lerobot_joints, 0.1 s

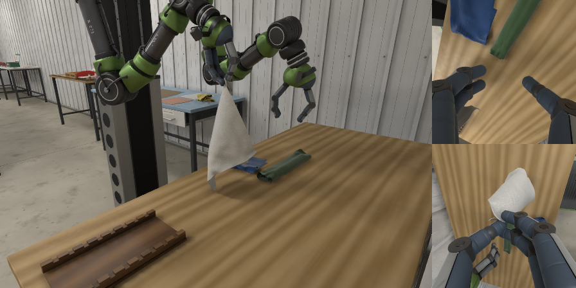R joints -27 5 135 -17 -87 -167, 490 -60 1199, 25 3 -97, -96 -11 -25, 0, tips 0 -5 144, 12 5 147, -12 -3 144. L joints -13 20 98 -18 -93 -147, 581 129 1081, -16 -7 -99, 89 41 -17, 50, tips 0 35 146, 12 -32 147, -12 -33 147. Torso joints 788. Base. Camera 974 -609 1279, -65 68 -34, 73 69 -1
{"right_j1.pos": -27.5, "right_j2.pos": 5.1, "right_j3.pos": 135.1, "right_j4.pos": -16.9, "right_j5.pos": -87.5, "right_j6.pos": -167.1, "right_grip.pos": 0, "right_thumb_x.pos": 0.0, "right_thumb_y.pos": -4.7, "right_thumb_z.pos": 143.9, "right_index_x.pos": 11.5, "right_index_y.pos": 4.7, "right_index_z.pos": 147.3, "right_middle_x.pos": -11.5, "right_middle_y.pos": -2.8, "right_middle_z.pos": 144.5, "left_j1.pos": -12.6, "left_j2.pos": 19.5, "left_j3.pos": 98.2, "left_j4.pos": -17.8, "left_j5.pos": -92.8, "left_j6.pos": -147.5, "left_grip.pos": 40, "left_thumb_x.pos": 0.0, "left_thumb_y.pos": 34.6, "left_thumb_z.pos": 145.6, "left_index_x.pos": 11.5, "left_index_y.pos": -32.4, "left_index_z.pos": 147.0, "left_middle_x.pos": -11.5, "left_middle_y.pos": -33.3, "left_middle_z.pos": 147.1, "t1.pos": 787.5, "forward.pos": 0.0, "left.pos": 0.0, "turn_left.pos": 0.0}

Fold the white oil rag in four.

{"right_j1.pos": -27.5, "right_j2.pos": 5.1, "right_j3.pos": 135.1, "right_j4.pos": -17.0, "right_j5.pos": -87.5, "right_j6.pos": -167.1, "right_grip.pos": 0, "right_thumb_x.pos": 0.0, "right_thumb_y.pos": 22.4, "right_thumb_z.pos": 126.6, "right_index_x.pos": 11.5, "right_index_y.pos": -21.0, "right_index_z.pos": 132.6, "right_middle_x.pos": -11.5, "right_middle_y.pos": -21.2, "right_middle_z.pos": 133.2, "left_j1.pos": -12.6, "left_j2.pos": 19.5, "left_j3.pos": 98.2, "left_j4.pos": -17.8, "left_j5.pos": -92.8, "left_j6.pos": -147.5, "left_grip.pos": 40, "left_thumb_x.pos": 0.0, "left_thumb_y.pos": 34.3, "left_thumb_z.pos": 145.5, "left_index_x.pos": 11.5, "left_index_y.pos": -32.8, "left_index_z.pos": 147.0, "left_middle_x.pos": -11.5, "left_middle_y.pos": -33.6, "left_middle_z.pos": 147.2, "t1.pos": 787.5, "forward.pos": 0.0, "left.pos": 0.1, "turn_left.pos": 0.0}
